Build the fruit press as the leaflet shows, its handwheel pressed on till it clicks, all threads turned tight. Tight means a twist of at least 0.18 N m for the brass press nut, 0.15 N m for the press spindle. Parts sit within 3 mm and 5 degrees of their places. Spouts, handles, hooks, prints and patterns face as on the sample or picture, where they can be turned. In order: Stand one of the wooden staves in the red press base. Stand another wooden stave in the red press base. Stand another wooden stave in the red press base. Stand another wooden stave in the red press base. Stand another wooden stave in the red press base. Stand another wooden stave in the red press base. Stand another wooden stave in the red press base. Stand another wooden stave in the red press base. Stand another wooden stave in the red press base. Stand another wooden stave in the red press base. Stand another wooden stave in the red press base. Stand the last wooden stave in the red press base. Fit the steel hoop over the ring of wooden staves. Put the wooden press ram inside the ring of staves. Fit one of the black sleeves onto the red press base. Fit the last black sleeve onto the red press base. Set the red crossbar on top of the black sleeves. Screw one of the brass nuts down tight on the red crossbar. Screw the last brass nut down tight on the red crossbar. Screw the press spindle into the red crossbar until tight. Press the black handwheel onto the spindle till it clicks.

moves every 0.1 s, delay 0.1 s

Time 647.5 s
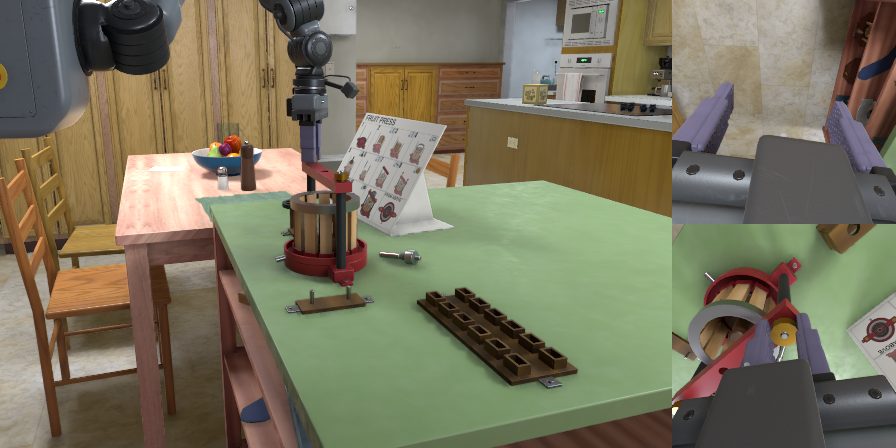C515 R488550544500600500535500594025e433439575 L326525583500600499599500515094e282415528

R499501501500555500500e501491492
R499501501500555500500
R499501501500555500500
R499501501500556500500
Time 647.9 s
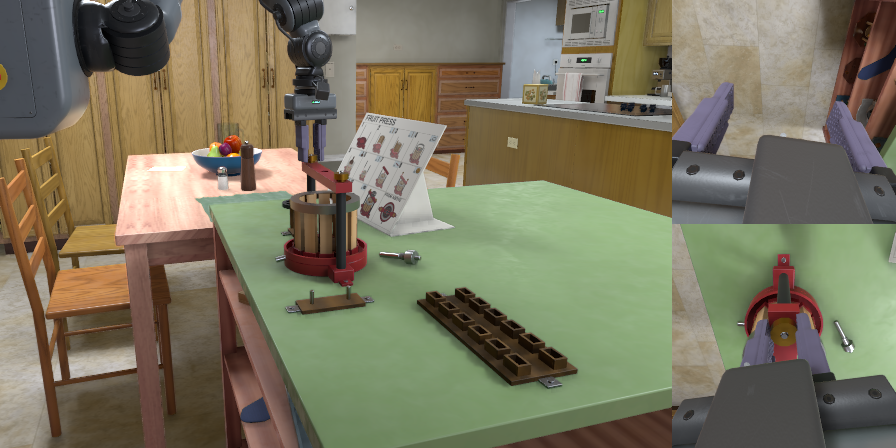C515 R488550544500600500593500537025e433436572 L326525583500600499599500515094e282415528

R500501501500555500500
R500501501500555500500e503491491
R500501501500551500500
R500501501500532500500
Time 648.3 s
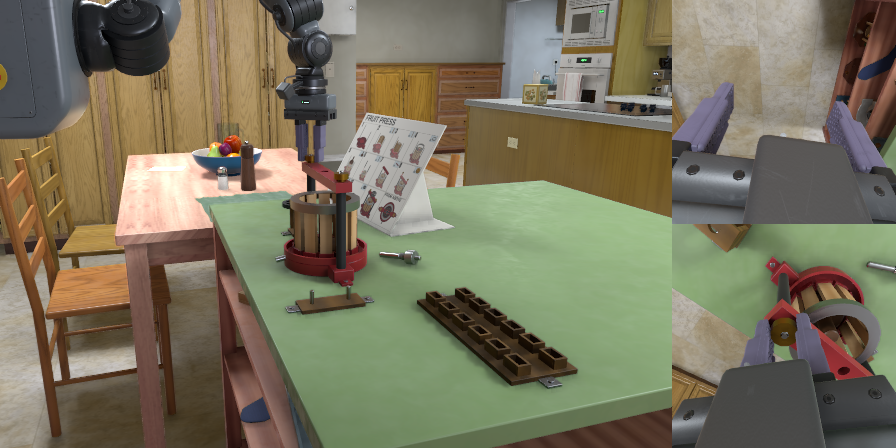C515 R488550544500600500590500457025e434432569 L326525583500600499599500515094e282415528

R500500501500512500500
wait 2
R500500501500499500510
R500500501500499500509
hold
